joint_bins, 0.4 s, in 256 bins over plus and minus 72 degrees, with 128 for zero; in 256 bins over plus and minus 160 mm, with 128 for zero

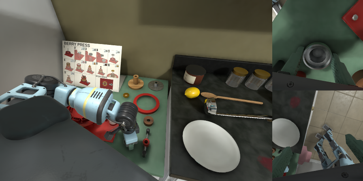R joints 130 57 -75 114 -61 115 -74, 349 -276 1261, 0 0 -100, -64 -76 -1, 110. L joints 72 53 -90 120 -120 78 31, 342 226 823, 0 0 -100, 64 77 0, 55. Torso joints 487. Base. Head 33 43. Camera 123 45 1415, 61 40 -68, 54 -84 0

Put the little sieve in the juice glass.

128 128 128 128 128 128 128 255 130 129 130 130 131 130 128 103 128 128 128 128 128 128
